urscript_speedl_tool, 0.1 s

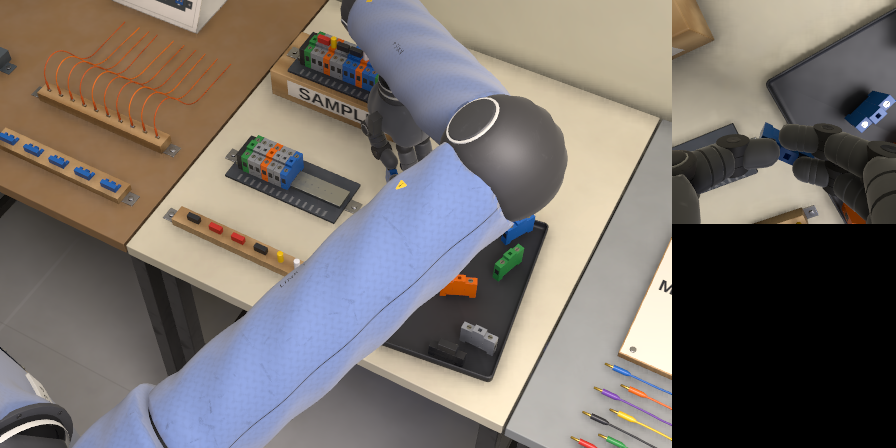R 66 1262 1040, 0 100 -1, 57 -1 -82, 5, tips 0 -15 158, 15 5 158, -15 18 161. Base. Camera 2181, -2 80 60, 100 2 0

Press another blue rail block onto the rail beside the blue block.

speedl(in_tool([-0.104, -0.121, -0.007, -0.03, -0.04, 0.74]), a=5)
rq_move(255)
set_thumb([0.000, 0.000, 0.000])
set_index([0.000, 0.000, 0.000])
set_middle([0.000, 0.000, 0.000])
set_base([0.000, 0.000, 0.00])
